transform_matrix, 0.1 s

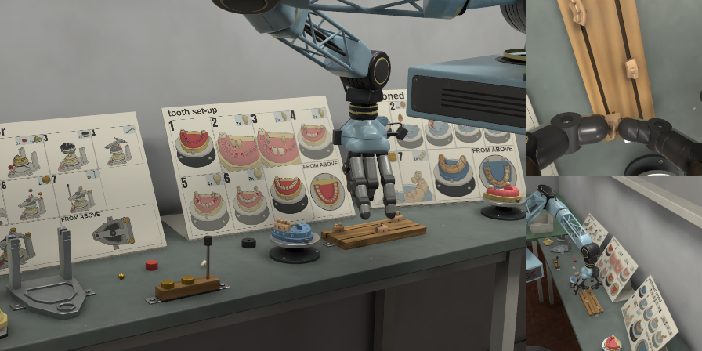R 486 -64 90, 0 -1 -100, -85 52 0, 8, tips 0 -18 158, 30 94 176, 0 14 160, -30 108 170. Camera -631 1381 600, 68 -69 -25, -71 -70 1
matrix: -0.520 -0.854 0.000 0.486 -0.854 0.520 -0.005 -0.064 0.004 -0.003 -1.000 0.090; gripper: 0.008; thumb: 0.000 -0.018 0.158; index: 0.030 0.094 0.176; middle: 0.000 0.014 0.160; ring: -0.030 0.108 0.170

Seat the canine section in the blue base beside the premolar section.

matrix: -0.634 -0.774 -0.002 0.486 -0.773 0.634 -0.014 -0.009 0.012 -0.007 -1.000 0.098; gripper: 0.000; thumb: 0.000 -0.013 0.155; middle: 0.000 0.007 0.156; ring: -0.030 0.108 0.171
